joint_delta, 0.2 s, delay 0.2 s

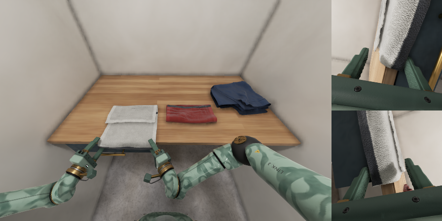R joints 65 9 -127 96 -18 -94 61, 431 72 795, 85 53 -9, 11 0 99, 66. L joints 34 72 -90 108 -66 -66 75, 436 335 804, 96 -26 -11, -11 0 -99, 66. Torso joints 289. Base. Head 0 46. Camera 167 0 1325, 70 0 -72, 0 -100 0

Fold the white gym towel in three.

R504505506520505495488500 L501508502511503502495500 B500500500
